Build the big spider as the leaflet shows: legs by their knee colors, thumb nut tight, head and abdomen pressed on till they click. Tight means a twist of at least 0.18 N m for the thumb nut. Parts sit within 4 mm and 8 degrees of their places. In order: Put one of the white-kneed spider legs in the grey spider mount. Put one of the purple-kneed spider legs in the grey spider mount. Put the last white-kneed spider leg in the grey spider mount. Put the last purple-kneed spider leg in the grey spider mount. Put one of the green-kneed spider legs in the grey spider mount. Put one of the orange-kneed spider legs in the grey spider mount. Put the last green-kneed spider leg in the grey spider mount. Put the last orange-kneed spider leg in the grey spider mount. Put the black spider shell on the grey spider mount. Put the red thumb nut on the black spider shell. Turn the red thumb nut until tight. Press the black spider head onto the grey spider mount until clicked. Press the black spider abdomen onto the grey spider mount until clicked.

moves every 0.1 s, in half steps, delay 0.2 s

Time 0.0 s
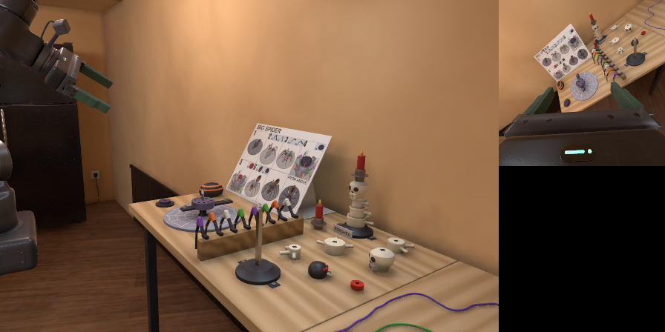C513 R416506471572552546524543413110e302445497

hold
B501497500
B504489502
B509477504
B513465505
B517456506
B520449508
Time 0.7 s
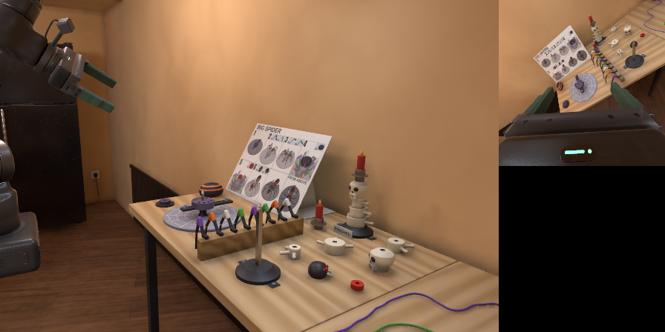C513 R421506468571552547525543413110e305445494

R503500501 B522443509
B523440509
B523439509
B522441509
B521444508
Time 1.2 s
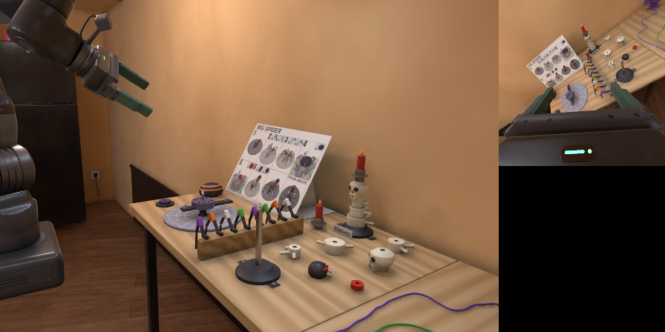C513 R446506451570552549528543414110e328445475

B519450507
B516458506
B513468505
B509479504
B504490502
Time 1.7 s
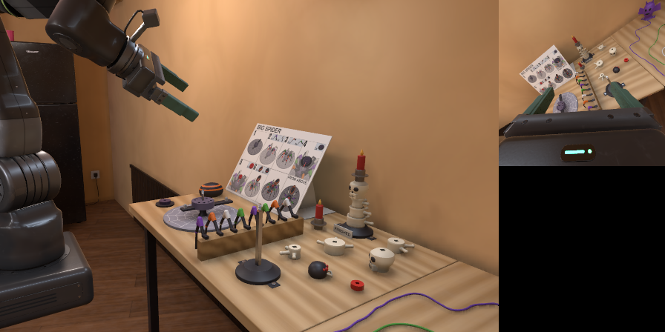C513 R470506437568552551530543415110e352445457

hold
hold
hold
hold
hold
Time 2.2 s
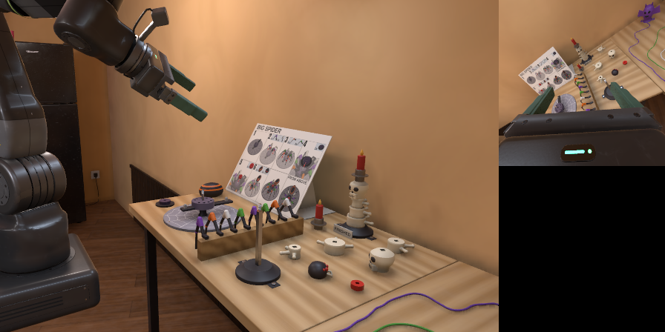C513 R472506436568552551531543415110e357445453

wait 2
R501506502
R500518500e500518500
R500532500e498536501
R500544500e500544500
R501554502e504542498
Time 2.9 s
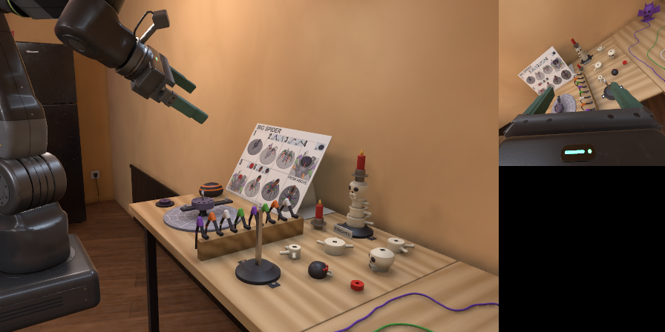C513 R473508436568552551531543415110e357446453

R501550502e502542499
R501544502e500542500
R500540500e500542500
R500540500e500542500
R500540500e498542501
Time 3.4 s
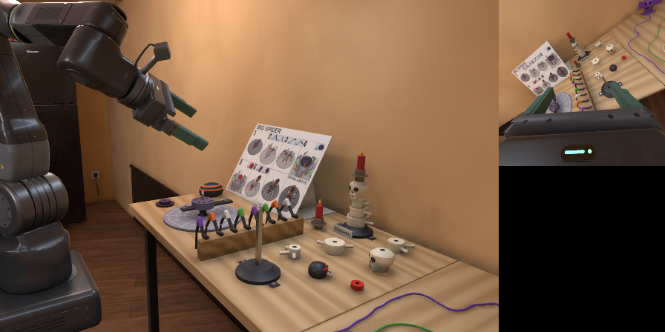C513 R473521436568552551530543415110e358458453

R499542503e500542500
R499542503e500542500
R501538502e498542501
R500530500e496544502
R500516500e496530502
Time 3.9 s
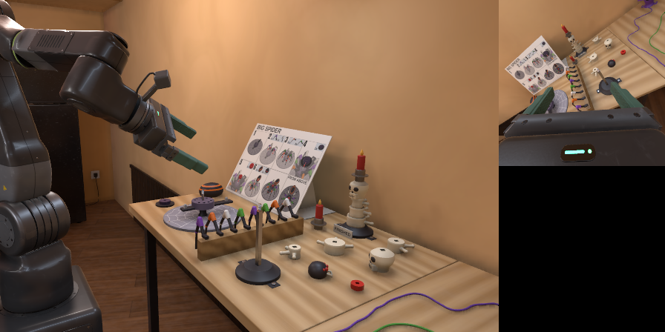C513 R473532436568552551531543415110e358469453

hold
hold
hold
hold
R501502502497500499460
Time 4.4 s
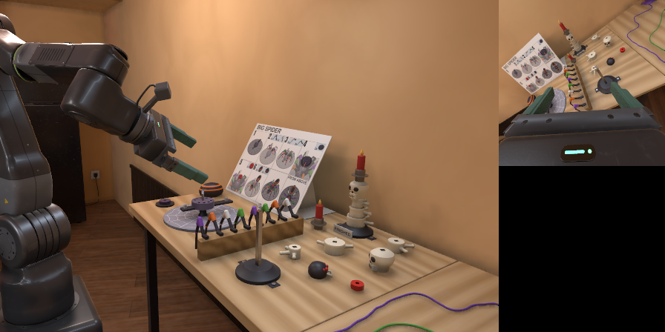C513 R473536435568552551530543415110e357475453

R505502506491494495460
R509502516481486491460
R518504525463474486500
R524506535449464479500
R530508542440456474460
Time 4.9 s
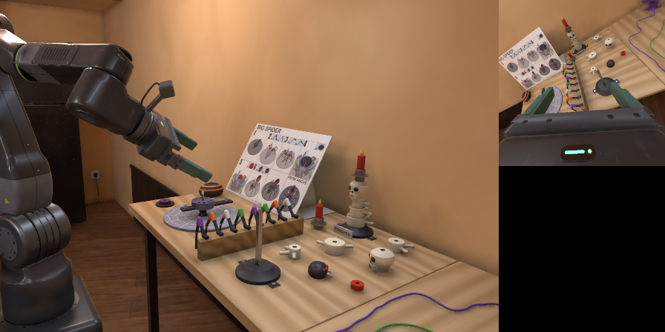C513 R474536438567554550539532414103e357475453

R530508543438452473460
R530508543438448475472
R530508543441446476500
R530508543442446478500
R530506543444444477500
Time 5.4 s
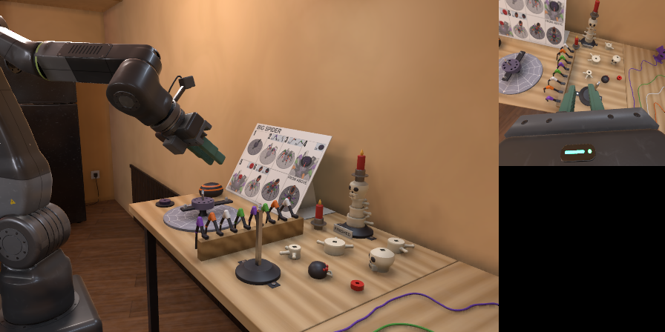C513 R482538449560566545574475437024e358474445

R530506543445442479500
R530508542445440481500
R530506543448438482500
R530506543451436483500
R529506544451436484500
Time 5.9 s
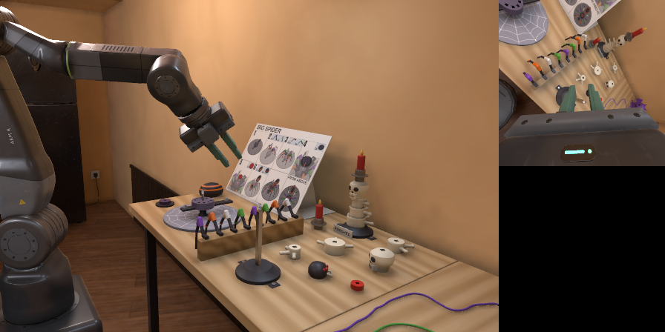C513 R490540460552577537582442505024e368473441

R528506542451434484500
R528506542452432486500
R530508542455432487500
R530508542458430488500
R530506542458428490500
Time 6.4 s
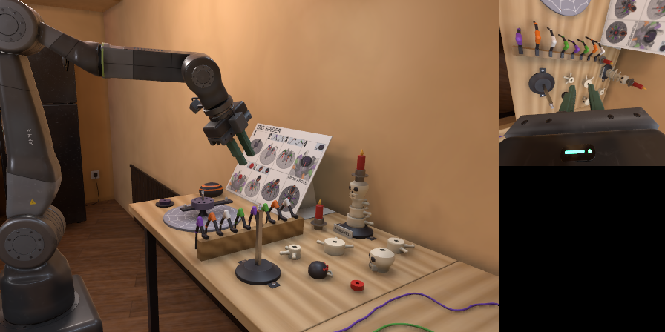C513 R498542472542586530548451573024e381472443

R528504542459426492500
R529506544462426493500
R528506542464426494500
R528506542465424496500
R528504542466422498500
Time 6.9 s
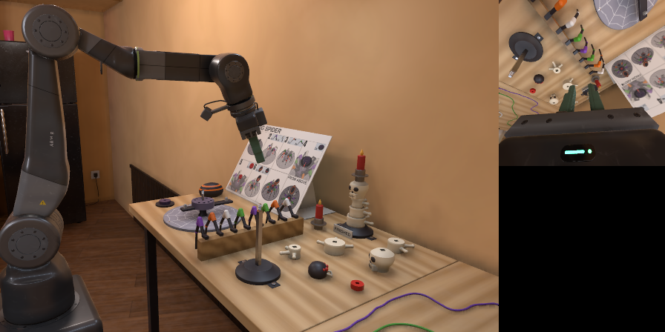C513 R506544483532592521484483597024e396474450

R530504542469422499500
R530504542471422500500
R527506541472422501500
R527506541475420502500
R527506541476420504500
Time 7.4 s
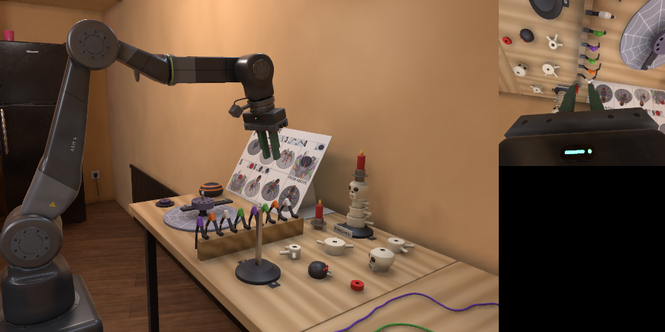C513 R514546495521597512422509563024e412479459

R527510541479420507500
R526518543480420509500
R527530541482418508500
R527542541484420509500
R523566536489430509500
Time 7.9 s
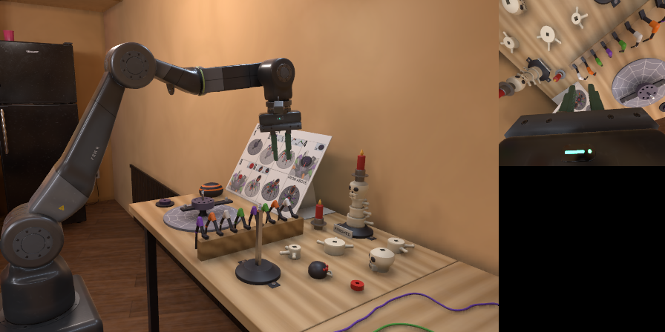C513 R522549506509600503401509491024e428488471

R519586527491446509500
R508574514495468504500
R502550505498488501500
R497522499500498500500
hold
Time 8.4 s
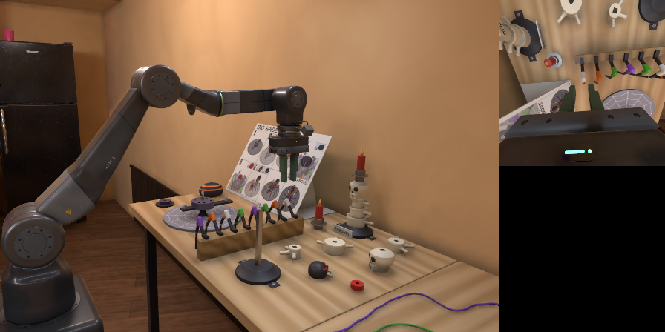C513 R527567513502600497417500444024e439500481

hold
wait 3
R497496499
hold
hold
hold
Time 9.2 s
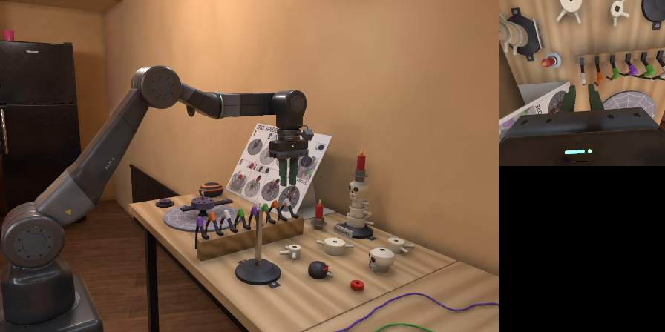C513 R527569513502600497417500444024e440500481

R496516495
R497534493
R498552495
R499562498
R497558499
R497544499500500500476
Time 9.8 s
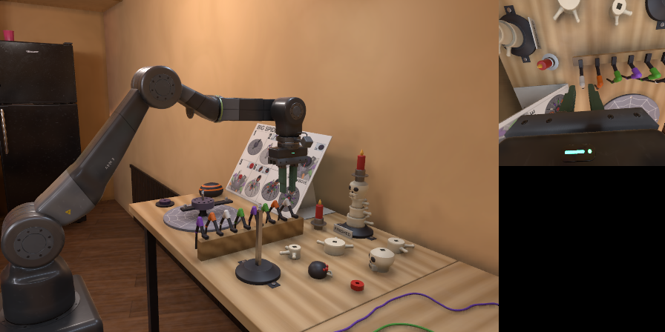C513 R526576512502600497417500444024e440500481

R497522499
hold
hold
R499496498
R499482498
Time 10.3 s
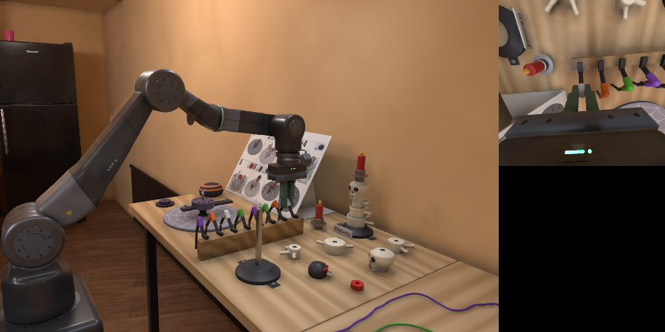C513 R526586512502600497417499444012e442502482

R496464502
R483436510502510499500
R465418520502522499500
R437424539502532499500
R411448555501540502500
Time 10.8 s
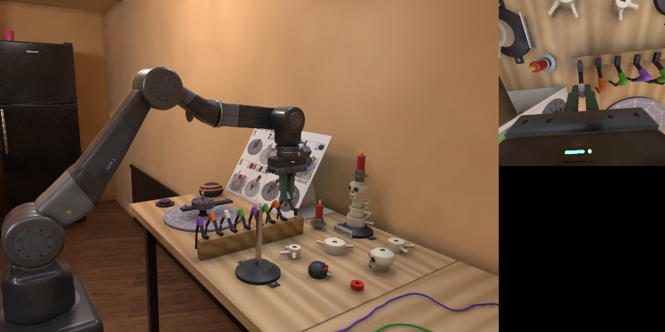C513 R525578513502600497415500447012e440500481

R398474565501544502500
R396488566503544501500
R394500567503542501500
R394508567503542501500
R394516567503544501500
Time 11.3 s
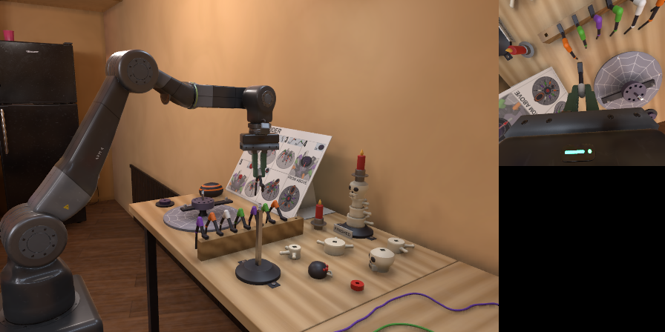C513 R503566528501600498402501480012e424490482

R398520565503544501500
R404526560503542501500
R414532554503540501500
R443532534503530501500
R473528514501518502500
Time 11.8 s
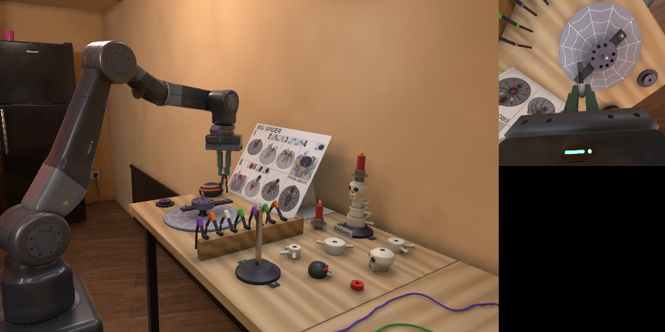C513 R475571545500600499402501520012e410486485

R492518501
hold
R499498498
hold
hold
